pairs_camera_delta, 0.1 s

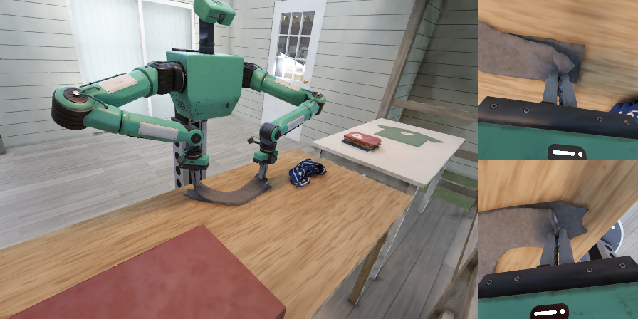R -180 95 983, 0 90 44, -99 -6 13, 4. L 105 74 1076, -13 91 39, 73 -18 65, 4. Base. Camera 1391, 7 -90 -44

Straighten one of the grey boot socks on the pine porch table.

R: position x=-5 y=+4 z=+11 rotation rx=+0.0 ry=-0.1 rz=+0.0 grip=-4 | L: position x=+0 y=+5 z=+10 grip=+1 | base forward=+0 left=+0 turn_left=+0.0
